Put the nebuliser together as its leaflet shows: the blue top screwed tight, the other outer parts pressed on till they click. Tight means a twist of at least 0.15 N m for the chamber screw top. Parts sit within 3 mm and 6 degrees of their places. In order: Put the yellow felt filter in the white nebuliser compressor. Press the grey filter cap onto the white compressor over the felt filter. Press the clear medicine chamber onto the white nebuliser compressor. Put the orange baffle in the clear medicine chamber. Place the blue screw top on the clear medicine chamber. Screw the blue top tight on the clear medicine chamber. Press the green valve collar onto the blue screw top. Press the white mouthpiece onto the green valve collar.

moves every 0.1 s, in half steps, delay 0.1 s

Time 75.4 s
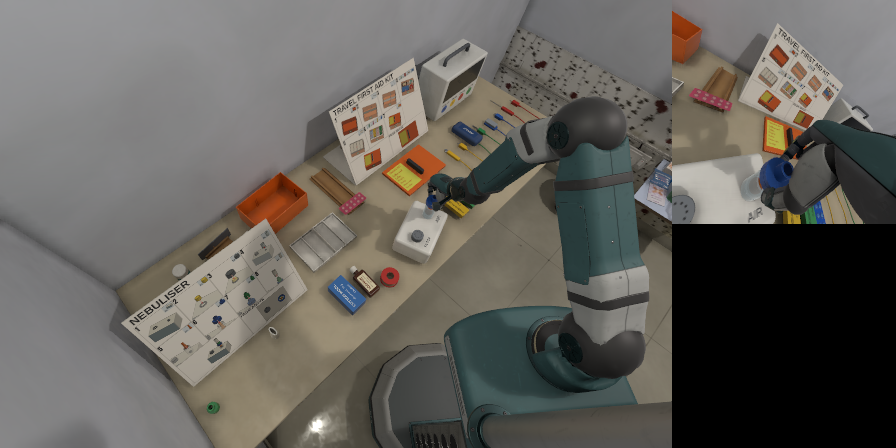C560 R582737403500600500478500598025t516518624i516570625m506545563e599602345

R500512500
R500512500
R502512499
R502512499
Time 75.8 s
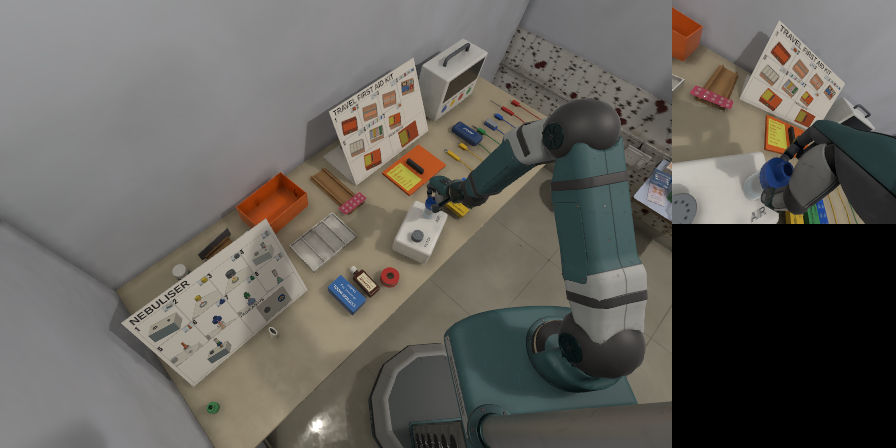C560 R582740403500600500478500598025t516518624i516570625m506545563e598604346

R500512500
hold
R500500500
hold
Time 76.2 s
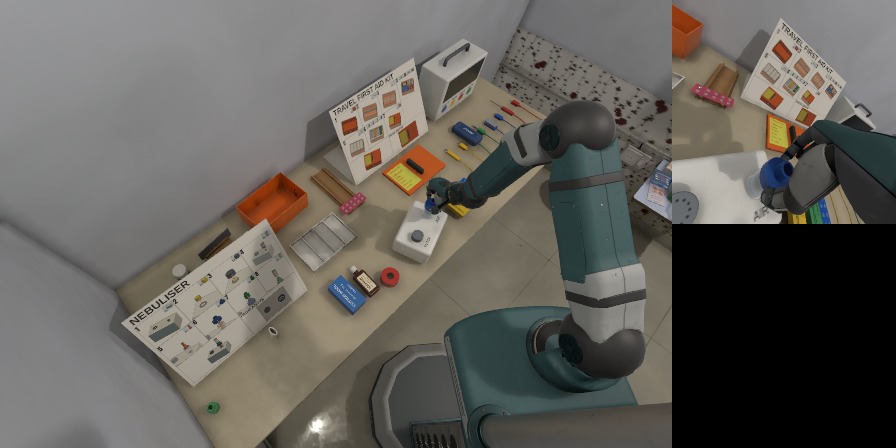C560 R582741403500600500478500598025t516517624i516570625m506545563e598606347

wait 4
Rt501515497i502485496m500500501
Rt500501500i500499500m500500502
Rt500495500i500505500m500500503
Rt495496500i504504500
Rt488499500i511501500m500500502
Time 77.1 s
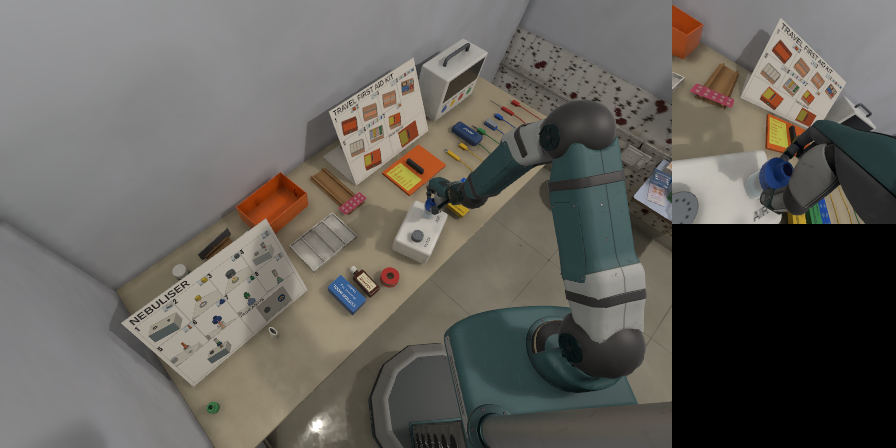C560 R582741403500600500478500598028t516516624i516571625m506544564e598605347

Rt483504500i516496500m500500502
Rt484507500i516494500
Rt492509500i508492499m500500502
Rt502514500i498488498
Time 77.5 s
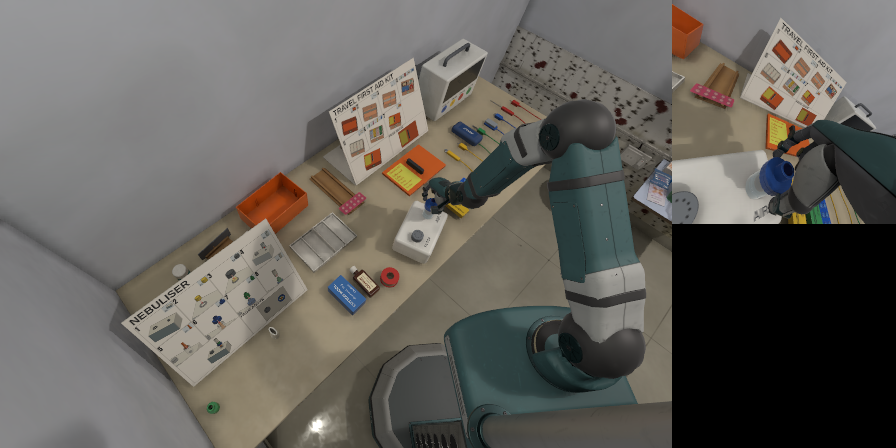C560 R582741403500600500478500598026t500516625i531570625m506544567e598606347

Rt510518499i492483496
Rt514513499i491485496
Rm500500501
Rt514512499
